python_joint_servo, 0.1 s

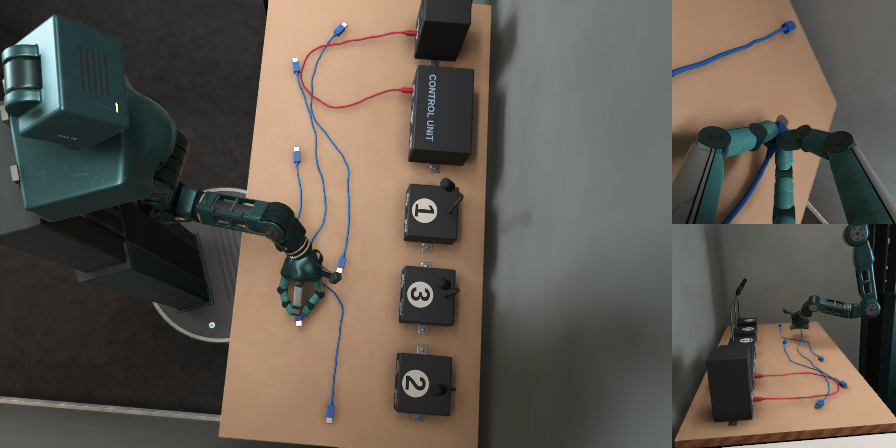R joints 29 -19 123 -27 -65 128, 230 -277 58, -33 -78 -53, -90 9 43, 6, tips 0 -16 151, 1 0 143, -14 8 150. Torso joints 682. Base. Camera 292 -392 1487, 5 20 -98, 96 -27 0
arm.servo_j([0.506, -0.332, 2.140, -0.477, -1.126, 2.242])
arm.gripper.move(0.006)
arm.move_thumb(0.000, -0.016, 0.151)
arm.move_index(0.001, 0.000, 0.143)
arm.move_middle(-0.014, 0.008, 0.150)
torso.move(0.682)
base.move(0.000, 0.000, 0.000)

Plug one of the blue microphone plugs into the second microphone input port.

arm.servo_j([0.605, -0.342, 2.165, -0.287, -1.037, 1.968])
arm.gripper.move(0.000)
arm.move_thumb(0.000, 0.003, 0.140)
arm.move_index(-0.007, -0.005, 0.138)
arm.move_middle(0.009, -0.007, 0.134)
